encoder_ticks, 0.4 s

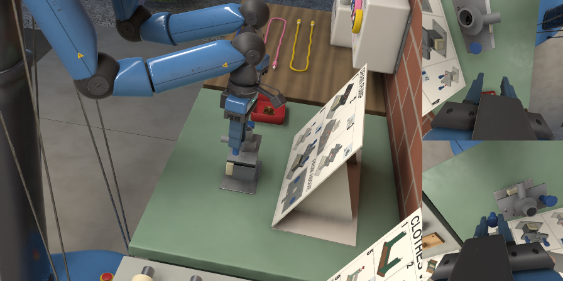R joints -28 18 88 0 -106 -146, 487 4 1001, 0 -1 -100, 9 100 -1, 24. L joints -1 5 106 0 -111 -103, 456 210 1007, 0 -1 -100, -97 24 0, 40. Torso joints 845. Base. Camera 684 -1128 1717, -19 82 -53, 96 27 8
1725,2252,3044,2045,845,382,24,2041,2101,3259,2052,784,873,40,845,0,0,2048

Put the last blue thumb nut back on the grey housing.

1691,2300,2972,2045,875,156,0,2114,2066,3292,2051,784,1326,40,845,0,0,2048
